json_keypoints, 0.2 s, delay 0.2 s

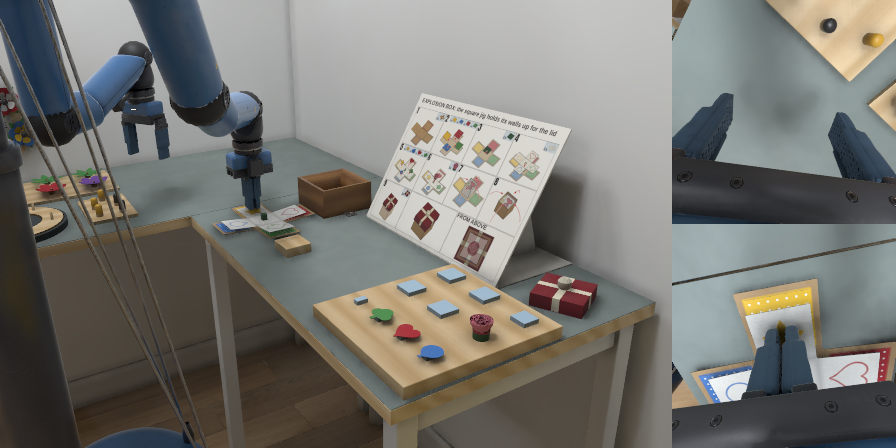R 470 113 25, 0 0 -100, 97 -25 0, 6. L 361 374 127, 0 0 -100, -25 97 0, 94. Base. Camera -368 -1041 533, 64 67 -37, 71 -70 -3
{"right": {"points": [470.1, 112.8, 145.2, 457.6, 116.5, 25.2, 483.0, 109.8, 25.3]}, "left": {"points": [361.4, 373.9, 247.5, 346.6, 428.8, 127.4, 375.5, 318.5, 127.6]}, "base": [0.0, 0.0, 0.000]}

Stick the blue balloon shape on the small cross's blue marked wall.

{"right": {"points": [470.1, 112.7, 151.5, 456.6, 116.6, 31.5, 483.8, 109.5, 31.5]}, "left": {"points": [360.9, 373.7, 247.9, 346.2, 428.6, 127.8, 375.1, 318.3, 128.0]}, "base": [0.2, 0.0, 0.000]}
